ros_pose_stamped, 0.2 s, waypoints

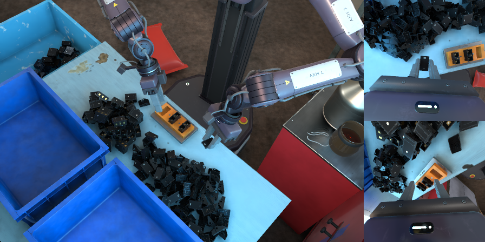R 439 39 97, 10 45 -89, -80 -49 -34, 52. L 455 252 104, 32 -14 -94, -40 -91 0, 22. Base. Camera 950 458 1043, -45 -29 -85, -61 79 6
right_pose: {position: {x: 0.4389, y: 0.0388, z: 0.0968}, orientation: {x: -0.860, y: 0.451, z: 0.060, w: 0.230}}
right_gripper: {position: 0.0519}
left_pose: {position: {x: 0.4546, y: 0.2518, z: 0.1044}, orientation: {x: 0.963, y: -0.204, z: 0.171, w: 0.035}}
left_gripper: {position: 0.0220}
base: {forward: 0.0000, left: 0.0000, turn_left: 0.000}

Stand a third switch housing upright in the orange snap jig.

right_pose: {position: {x: 0.4438, y: 0.0301, z: 0.1015}, orientation: {x: -0.907, y: 0.374, z: -0.008, w: 0.193}}
left_pose: {position: {x: 0.4546, y: 0.2517, z: 0.1044}, orientation: {x: 0.963, y: -0.204, z: 0.171, w: 0.035}}
left_gripper: {position: 0.0004}
